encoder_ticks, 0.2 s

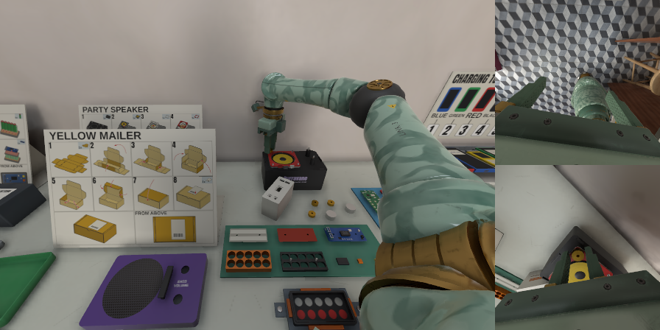R joints -48 121 52 62 141 -103 19, 562 -538 935, 0 1 -100, 18 -98 0, 28. L joints 64 137 -55 135 139 -87 64, 239 479 957, 1 0 -100, 57 -82 1, 110. Torso joints 211. Base. Head -44 34. Camera 188 -61 1263, 60 -58 -56, -69 -72 0
1506,3423,2640,2753,3652,881,2261,28,2775,3605,1417,3589,3629,1061,2775,110,211,0,0,2048,1548,2435

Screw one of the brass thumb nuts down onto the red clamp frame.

1477,3413,2697,2750,3635,851,1949,28,2776,3607,1418,3589,3631,1060,2773,110,211,0,0,2048,1549,2435
